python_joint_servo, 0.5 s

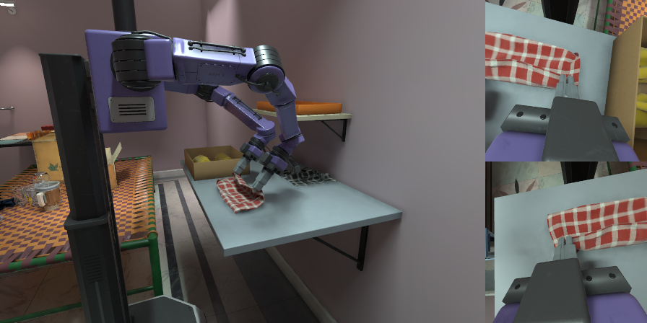R joints 92 13 44 69 -12 -95 -117, 422 -122 868, -63 -1 -77, -1 100 -1, 3. L joints 84 12 57 64 -18 -102 -108, 425 84 867, -64 0 -77, 0 100 0, 2. Torso joints 840. Base. Camera 57 -903 1191, 36 90 -26, 93 -37 -1
right.servo_j([1.598, 0.230, 0.770, 1.210, -0.206, -1.662, -2.041])
right.gripper.move(0.003)
left.servo_j([1.465, 0.209, 0.988, 1.114, -0.311, -1.789, -1.883])
left.gripper.move(0.002)
torso.move(0.840)
base.move(0.000, 0.000, 0.000)

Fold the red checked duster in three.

right.servo_j([1.834, 0.336, 0.644, 1.801, -0.771, -0.997, -1.891])
right.gripper.move(0.001)
left.servo_j([1.654, 0.376, 0.881, 1.723, -0.886, -1.206, -1.695])
left.gripper.move(0.001)
